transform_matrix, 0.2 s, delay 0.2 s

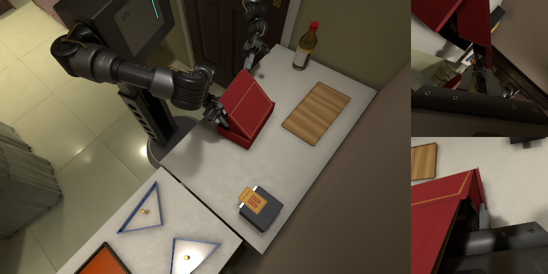R 491 -55 94, 59 -5 -80, -10 -99 -1, 3. L 471 208 186, 16 -94 -29, 47 -19 86, 28. Base. Camera 739 -523 1005, -30 35 -89, 87 47 -10
right matrix: 0.800 -0.100 0.592 0.491 -0.086 -0.995 -0.052 -0.055 0.594 -0.009 -0.804 0.094; gripper: 0.003
left matrix: 0.867 0.473 0.158 0.471 0.275 -0.190 -0.943 0.208 -0.416 0.860 -0.295 0.186; gripper: 0.028
base: 0.000 0.000 0.000

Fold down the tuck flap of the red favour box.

right matrix: 0.800 -0.100 0.591 0.491 -0.089 -0.995 -0.049 -0.056 0.593 -0.013 -0.805 0.094; gripper: 0.004
left matrix: 0.706 0.706 -0.060 0.477 -0.036 -0.048 -0.998 0.202 -0.707 0.707 -0.008 0.212
